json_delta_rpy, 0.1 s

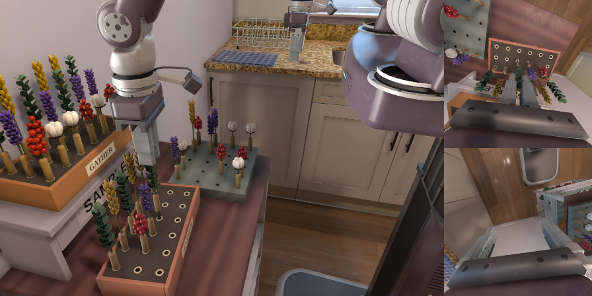R 285 -300 248, 0 0 -100, 0 100 0, 94. L 467 308 209, -1 0 -100, -19 98 0, 14. Base. Camera 196 694 511, 27 -80 -54, -95 -32 -1

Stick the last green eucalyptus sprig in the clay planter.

{"left": {"position": {"x": 0.0, "y": 0.3, "z": -5.9}, "grip": 0.13}}
